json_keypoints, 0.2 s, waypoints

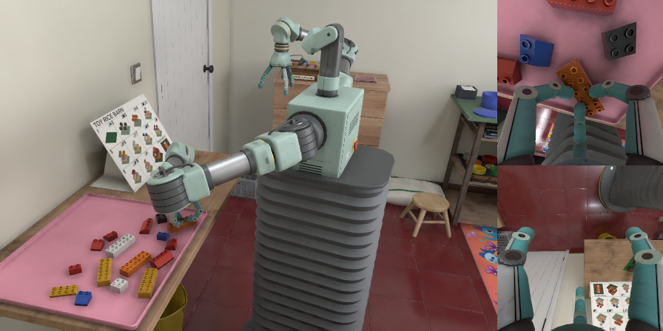R 327 -428 331, 0 0 -100, 35 94 0, 142, tips 0 -82 147, 71 41 147, -71 41 147. L 395 251 24, 0 0 -100, 88 -47 0, 24, tips 0 23 132, 16 -9 132, -15 -9 132. Base. Camera -251 1230 777, 36 -83 -42, -91 -41 3
{"right": {"points": [327.3, -427.3, 451.2, 298.8, -503.7, 331.5, 355.7, -351.9, 330.8], "thumb": [0.0, -81.8, 146.7], "index": [70.7, 40.8, 146.7], "middle": [-70.7, 40.8, 146.7]}, "left": {"points": [395.3, 251.5, 143.6, 414.1, 241.2, 23.5, 375.6, 261.6, 23.6], "thumb": [0.0, 23.0, 132.5], "index": [15.8, -9.4, 132.4], "middle": [-15.4, -9.3, 132.1]}, "base": [0.0, 0.0, 0.000]}

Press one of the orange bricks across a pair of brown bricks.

{"right": {"points": [327.2, -427.0, 451.2, 298.8, -503.5, 331.6, 355.7, -351.7, 330.9]}, "left": {"points": [395.2, 251.3, 143.2, 407.1, 244.7, 23.2, 382.6, 257.7, 23.2], "thumb": [0.0, 18.5, 130.5], "index": [11.7, -6.9, 129.5], "middle": [-11.0, -6.6, 129.3]}, "base": [0.0, -0.2, 0.000]}
